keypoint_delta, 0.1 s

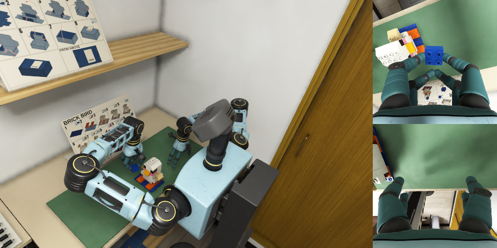R 92 937 953, 0 100 0, 61 0 79, 112, tips 19 -66 131, 19 66 131, -19 66 131, -19 -66 131. L -133 846 788, -1 100 -1, -82 -1 -58, 25, tips 18 19 130, 19 -22 131, -19 -5 127, -19 5 127. Base. Camera 1027, 8 59 80, 99 -14 0

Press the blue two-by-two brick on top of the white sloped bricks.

R500501500t500500500i500500500m500500500r500500500 L542501544517500508486498499t500475489i500540477m500526482r500474482 B500500500
